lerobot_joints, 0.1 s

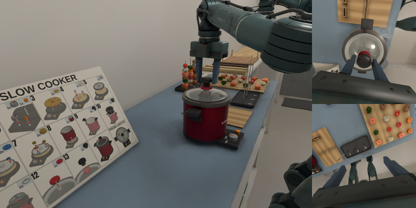R joints 111 34 -87 102 -70 100 -109, 415 -113 286, 0 0 -100, 0 -100 0, 110. L joints 94 73 -79 107 95 -104 -54, 410 376 215, 0 1 -100, -100 -4 0, 47. Torso joints 413. Base. Camera 73 949 399, 66 -64 -38, -71 -70 -4
{"right_j1.pos": 111.0, "right_j2.pos": 33.7, "right_j3.pos": -87.4, "right_j4.pos": 102.4, "right_j5.pos": -69.6, "right_j6.pos": 99.9, "right_j7.pos": -109.2, "right_grip.pos": 100, "left_j1.pos": 94.2, "left_j2.pos": 73.4, "left_j3.pos": -79.4, "left_j4.pos": 106.6, "left_j5.pos": 94.9, "left_j6.pos": -104.0, "left_j7.pos": -54.1, "left_grip.pos": 43, "t1.pos": 413.4, "forward.pos": 0.0, "left.pos": 0.0, "turn_left.pos": 0.0}

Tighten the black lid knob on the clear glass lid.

{"right_j1.pos": 111.0, "right_j2.pos": 33.7, "right_j3.pos": -87.4, "right_j4.pos": 102.3, "right_j5.pos": -69.6, "right_j6.pos": 99.9, "right_j7.pos": -109.2, "right_grip.pos": 100, "left_j1.pos": 94.7, "left_j2.pos": 73.2, "left_j3.pos": -80.0, "left_j4.pos": 106.2, "left_j5.pos": 95.2, "left_j6.pos": -104.1, "left_j7.pos": -25.8, "left_grip.pos": 43, "t1.pos": 413.4, "forward.pos": -0.2, "left.pos": 0.1, "turn_left.pos": 0.0}
